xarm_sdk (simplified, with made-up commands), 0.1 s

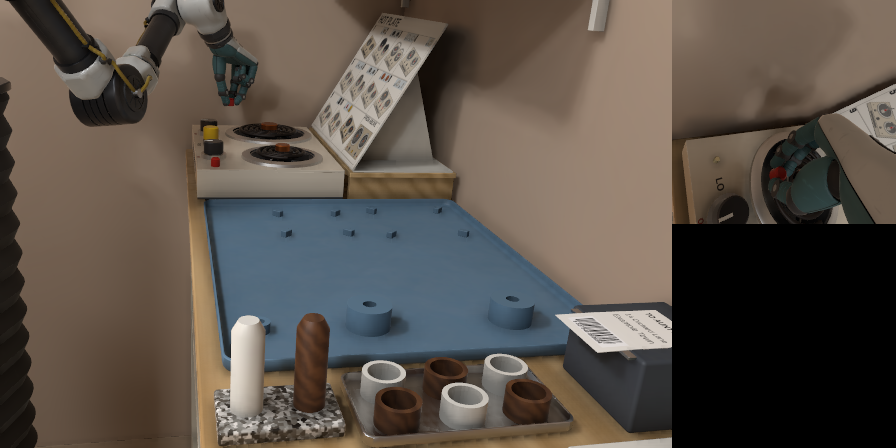R 589 -352 136, 2 1 -100, 91 -41 1, 8, tips 15 35 124, 24 59 125, 6 59 125, -10 43 56, -22 42 51. Base. Camera -862 -757 369, 94 10 -32, 13 -99 6
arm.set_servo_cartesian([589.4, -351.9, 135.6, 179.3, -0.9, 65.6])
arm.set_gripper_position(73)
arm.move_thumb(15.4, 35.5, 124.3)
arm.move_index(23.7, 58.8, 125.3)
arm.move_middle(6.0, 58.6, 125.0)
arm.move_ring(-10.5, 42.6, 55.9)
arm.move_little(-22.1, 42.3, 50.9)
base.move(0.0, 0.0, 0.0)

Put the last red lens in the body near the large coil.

arm.set_servo_cartesian([608.4, -311.8, 120.7, 178.8, -0.6, 68.1])
arm.set_gripper_position(0)
arm.move_thumb(15.8, 43.6, 121.8)
arm.move_index(22.8, 54.3, 124.0)
arm.move_middle(5.9, 55.5, 123.7)
arm.move_ring(-10.7, 42.9, 55.6)
arm.move_little(-21.5, 41.8, 51.2)
base.move(-0.1, 0.0, 0.0)
